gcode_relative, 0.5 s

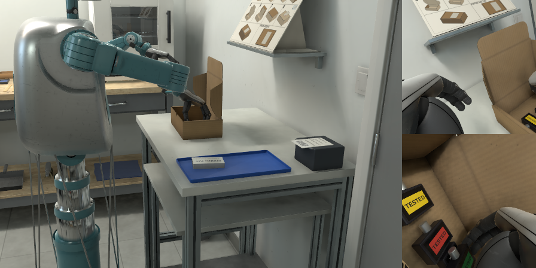R 488 9 961, -4 -38 -93, 99 -10 0, 44, tips 15 14 124, 22 73 125, 5 73 125. L 446 291 1113, 11 -47 -88, -93 27 -26, 80, tips 15 1 124, 21 -94 125, 4 -94 126. Base. Camera -84 -1526 1442, 34 89 -30, 93 -35 1

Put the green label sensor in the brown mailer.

T1 G91 G1 X0.0 Y0.0 Z0.0 A0.0 B0.0 C0.0 S45.8
T1 M100 (thumb) -1.8 -29.1 6.0
T1 M100 (index) 1.1 17.6 4.0
T1 M100 (middle) -0.2 12.5 3.3
T2 G91 G1 X0.0 Y0.0 Z0.0 A0.0 B0.0 C0.0 S80.5
